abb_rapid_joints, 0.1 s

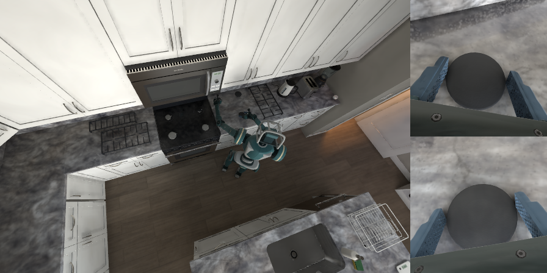R joints 54 -15 -65 59 -138 49 0, 517 264 16, 35 66 -67, 89 -46 0, 89. L joints 35 50 -3 47 -112 45 -35, 599 644 15, 79 8 -60, 10 -99 0, 75. Torso joints 438. Base. Camera -706 366 1722, 38 11 -92, 42 -91 6
T_ROB_R: MoveAbsJ [54.3,-14.8,-64.9,58.8,-137.7,48.8,0.2], vmax, fine, tool0;
T_ROB_R: g_MoveTo 88.6;
T_ROB_L: MoveAbsJ [35.2,49.8,-2.8,46.5,-111.8,45.1,-35.4], vmax, fine, tool0;
T_ROB_L: g_MoveTo 74.8;
Set_torso [437.5];
Set_base [0.0,0.0,0.0];

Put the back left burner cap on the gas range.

T_ROB_R: MoveAbsJ [55.3,-14.2,-64.4,61.4,-137.9,51.1,1.7], vmax, fine, tool0;
T_ROB_R: g_MoveTo 78.9;
T_ROB_L: MoveAbsJ [34.9,50.3,-3.2,47.6,-112.7,45.3,-33.9], vmax, fine, tool0;
T_ROB_L: g_MoveTo 65.2;
Set_base [0.0,-0.1,0.0];
